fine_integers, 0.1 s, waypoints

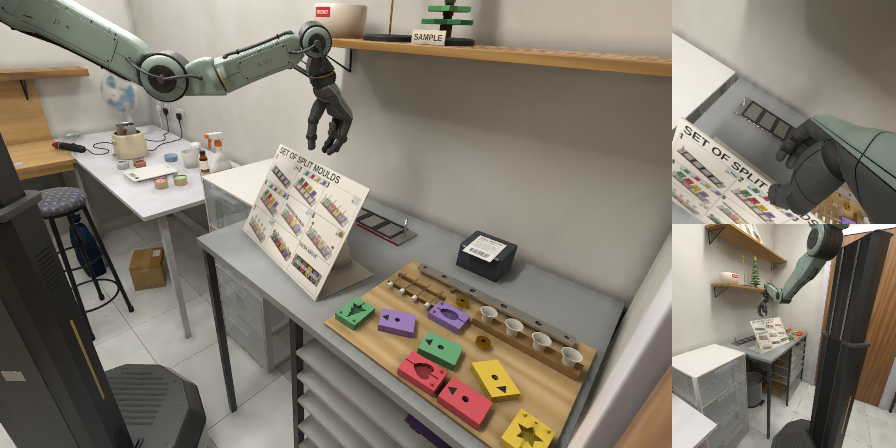R 218 -690 305, -20 28 -94, 58 -74 -34, 36, tips 20 29 149, 31 84 150, 8 84 150, -13 48 80. Base. Camera -752 -717 594, 88 -2 -48, 0 -100 3
21823,-69002,30518,-26508,-9136,1494,3567,1968,2885,14861,3118,8359,15011,782,8364,14988,-1323,4838,7969,0,0,0

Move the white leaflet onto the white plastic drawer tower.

21073,-70083,29387,-26629,-8901,1548,3623,1965,2902,14831,3121,8363,15014,784,8320,14943,-1294,4839,8021,0,0,-2
